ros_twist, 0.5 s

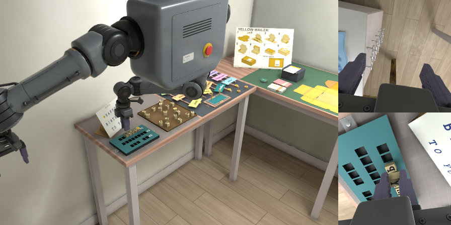R 381 -34 69, 0 0 -100, 98 -19 0, 18. L 338 526 185, 0 0 -100, 0 -100 0, 94. Base. Camera -710 743 977, 60 -60 -53, -71 -71 0

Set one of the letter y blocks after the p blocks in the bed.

right_twist: {linear: {x: -0.012, y: 0.046, z: -0.037}, angular: {x: 0.00, y: -0.02, z: 0.31}}
right_gripper: {position: 0.000}
left_twist: {linear: {x: 0.000, y: 0.000, z: 0.000}, angular: {x: 0.00, y: 0.00, z: 0.00}}
left_gripper: {position: 0.094}
cmd_vel: {linear: {x: 0.000, y: 0.000}, angular: {z: 0.000}}
